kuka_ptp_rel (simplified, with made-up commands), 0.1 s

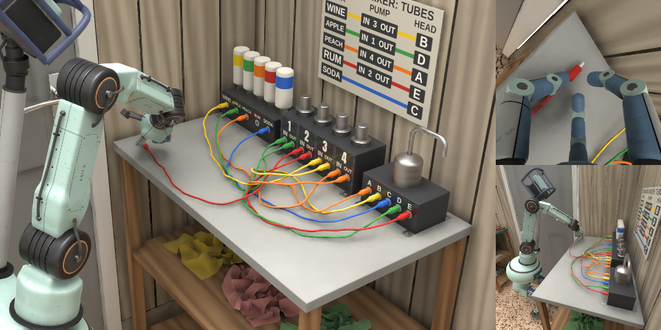R joints -25 -1 113 55 42 -37, 404 339 46, 10 73 -68, 91 21 36, 26, tips 0 -21 147, 18 11 146, -19 11 146. Torso joints 25. Base. Camera -453 -1343 975, 51 71 -48, 82 -58 1

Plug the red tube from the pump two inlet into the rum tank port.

PTP_REL {A1 -0.74, A2 0.60, A3 -0.32, A4 0.06, A5 -0.71, A6 0.29}
GRIP(26.7)
